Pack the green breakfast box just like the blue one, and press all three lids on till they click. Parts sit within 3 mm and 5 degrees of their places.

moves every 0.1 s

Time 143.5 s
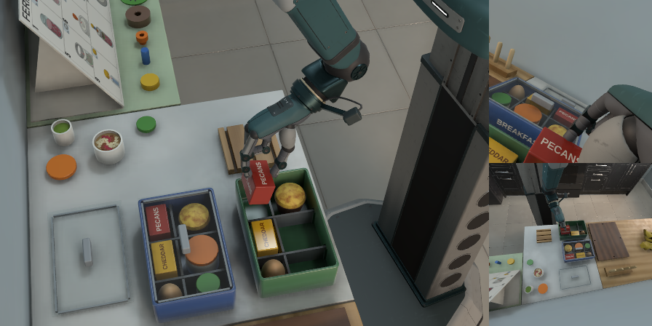C552 R506737435483592464405475480019t515523624i516569625m506545563e509616445

R500519499501499500500
R500523499501499500500
R500522500
R500521501
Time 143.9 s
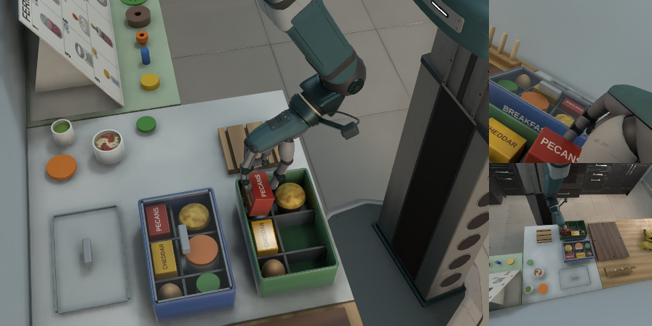C552 R506746435483592465406475479019t515523624i516569625m506545563e508625444

R500519501
R500515500
R500510500
R500505501
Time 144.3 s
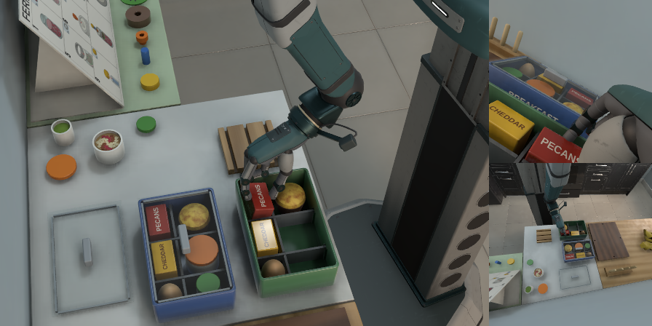C552 R506753435483592465406475479019t515523624i516569625m506545563e508632444

hold
hold
hold
R500500500t501508498i500492498
Rt501500500i500499500
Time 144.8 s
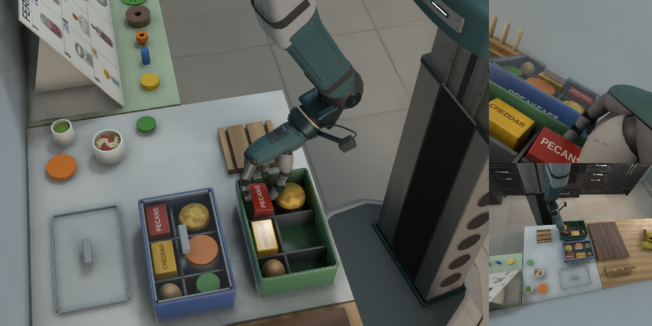C552 R506753435483592465406475479019t515523624i516569625m506545563e508633444

Rt500498500i500502500
Rt500498500i501503500
hold
hold
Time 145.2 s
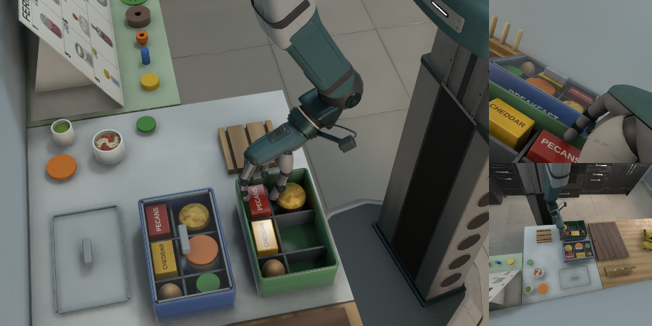C552 R506753435483592465406475479023t515521624i516572625m506545563e508633444

Rt500499500
hold
R500497500t500499500
R500493500
R500488500m500499503
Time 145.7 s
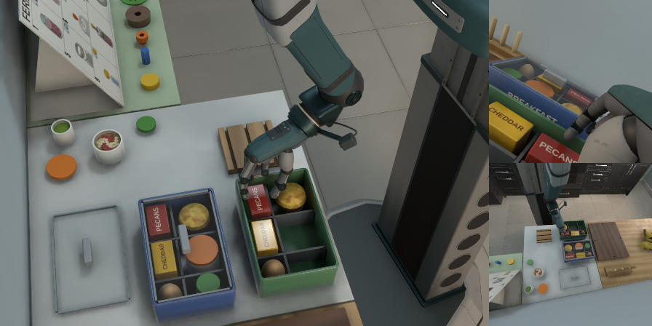C552 R506751435483592465406475479024t515520624i516573625m506545563e508631444

R500485500i499501500m500499506
R500487500
Rm500500506
Rm500500506
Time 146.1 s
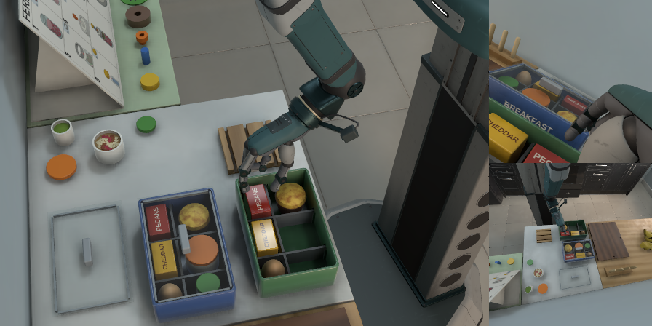C552 R506747435483592465406475479024t515520624i515573625m506544570e508626444

hold
hold
R501503499500498505500m500500501
R501507498500496509500
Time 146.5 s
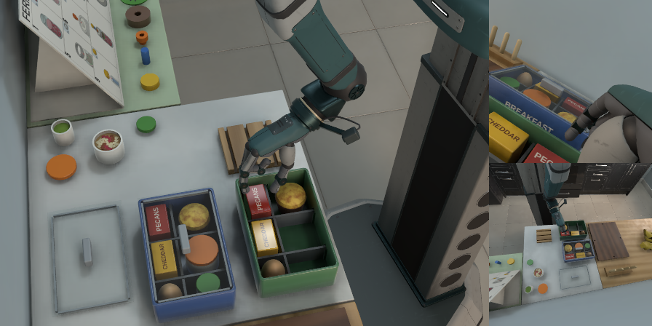C552 R506748435480591464407470477024t515520624i515574625m506544574e508628444

R502510498500495511500
R502510498500496511500
R500507498500497508500
R497503499500499504500
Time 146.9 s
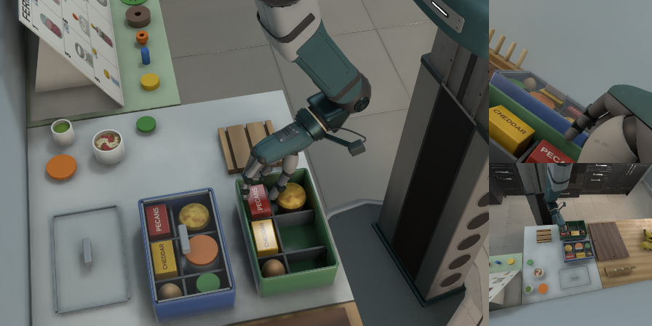C552 R506751434470588463414458472024t515520624i515574625m506544574e510638443

R496501499
R496500499
R498495500
R501490500
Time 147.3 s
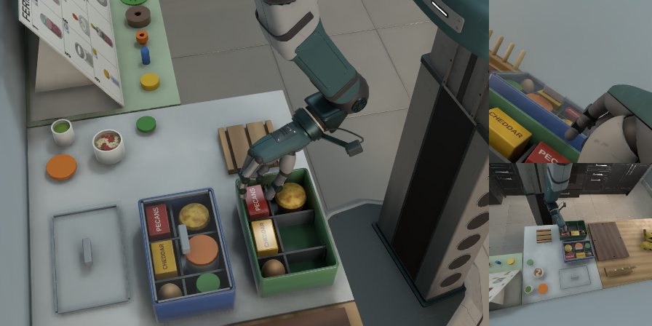C552 R504750433469588463414458472024t515520624i515574625m506544574e509638443

R501487500
R500487500
R500492500
hold
